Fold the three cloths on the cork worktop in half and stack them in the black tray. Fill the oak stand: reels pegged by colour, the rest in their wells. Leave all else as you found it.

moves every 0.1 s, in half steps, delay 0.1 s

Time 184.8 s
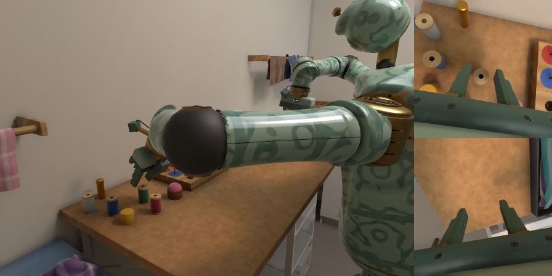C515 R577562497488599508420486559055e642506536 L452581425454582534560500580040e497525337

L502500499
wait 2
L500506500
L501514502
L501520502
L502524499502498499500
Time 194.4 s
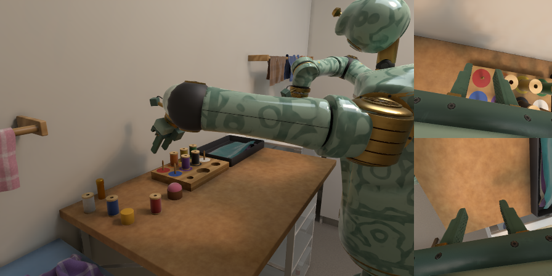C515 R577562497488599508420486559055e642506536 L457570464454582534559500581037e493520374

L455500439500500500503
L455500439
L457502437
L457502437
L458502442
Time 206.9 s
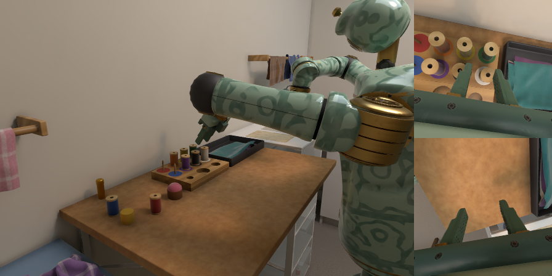C515 R577562497488599508420486559055e642506536 L492569488454582534560500580037e502517400

L473496426
L474500427
L474502427
L473502426
L472502424
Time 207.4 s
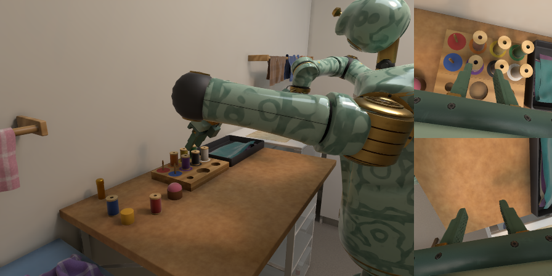C515 R577562497488599508420486559055e642506536 L485569468454582534560500580037e494516380

L472502424
L473502426500498500503
L473502426
L473502426
L473502428
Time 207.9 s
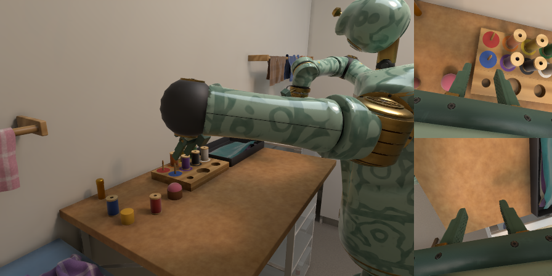C515 R577562497488599508420486559055e642506536 L477570447454582534559500581040e493518359

L475504432e513504426
L476504433
L476504433
L476504436
L478506439
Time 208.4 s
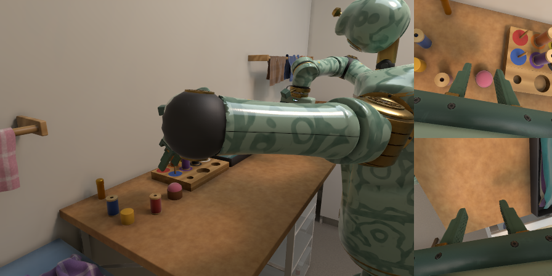C515 R577562497488599508420486559055e642506536 L470571428454582534559500581040e496520339

L480508445
L482514449
L485528456
L487538465
L491536474500500500500
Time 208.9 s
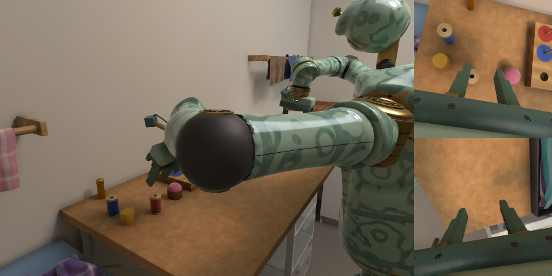C515 R577562497488599508420486559055e642506536 L464576414454582534559500580040e502525325

L495526484
L499514491
hold
hold
hold
L500504500
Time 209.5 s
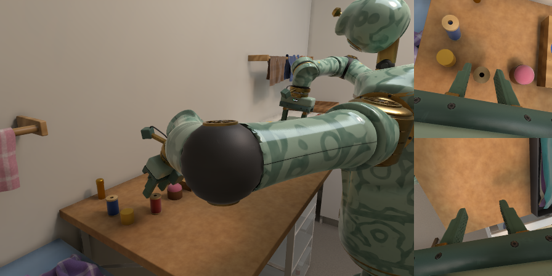C515 R577562497488599508420486559055e642506536 L463581411454582534559500580040e504527322

L500512500
L500520500
L500524500
L500522500
L501520502
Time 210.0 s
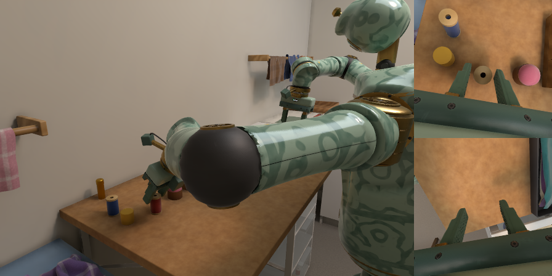C515 R577562497488599508420486559055e642506536 L463586411454582534559500581040e503528323

L500516500
L500510500
hold
L502500499
hold
L502498499502502499460
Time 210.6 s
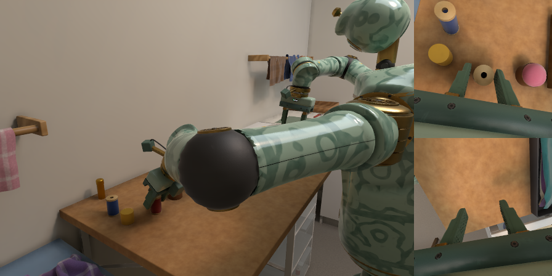C515 R577562497488599508420486559055e642506536 L463589411454582534559500581040e503529323

hold
L500500500500500500500
hold
hold
hold
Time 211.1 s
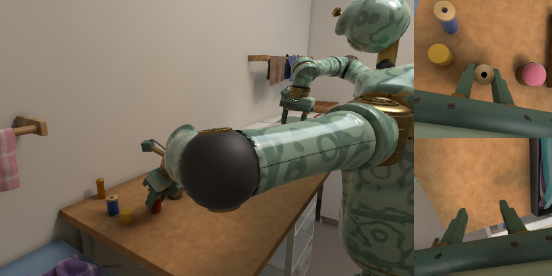C515 R577562497488599508420486559055e642506536 L463589411454582534560500580029e503530323

L502482499e502488496
L502462499
L502444499501498502500
L498434501500498503500
L498430511
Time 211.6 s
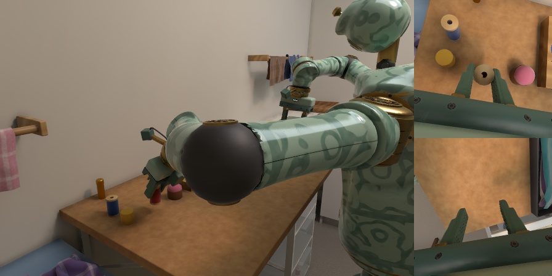C515 R577562497488599508420486559055e642506536 L463580411454582535559500581029e504527322

L498434524
L498452538
L498472548
L496486555e476480552
L498494561
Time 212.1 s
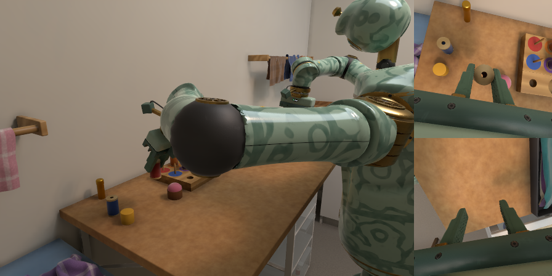C515 R577562497488599508420486559055e642506536 L462567421454582534559500581029e500522329

L497498567
L496500570
L496498572
L497498574
L496498577
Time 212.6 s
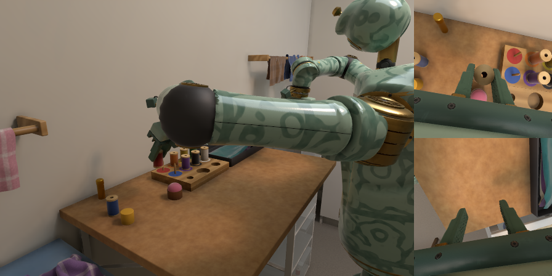C515 R577562497488599508420486559055e642506536 L461567440454582534559500581029e494519347

L496498577
L496498572
L497500567
L498506558e502498560
L496512550
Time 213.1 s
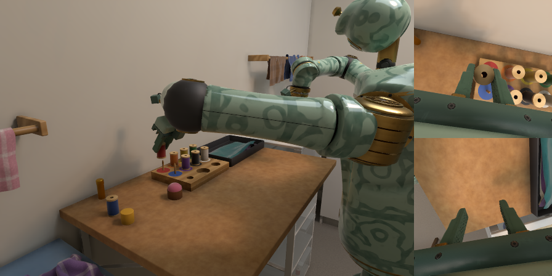C515 R577562497488599508420486559055e642506536 L460567460454582534559500581029e492518368

L497514537
L499512523
L500506510
hold
hold
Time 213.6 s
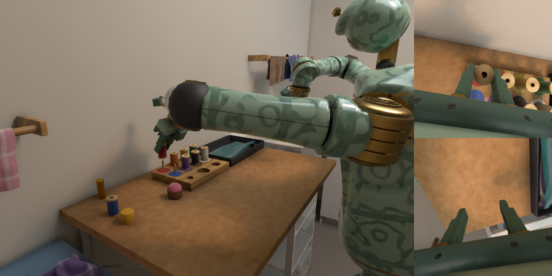C515 R577562497488599508420486559055e642506536 L460570467454582534559500581029e493520377

L502500499
L502502499
L500504500
L500506500
L502508499
L502510499
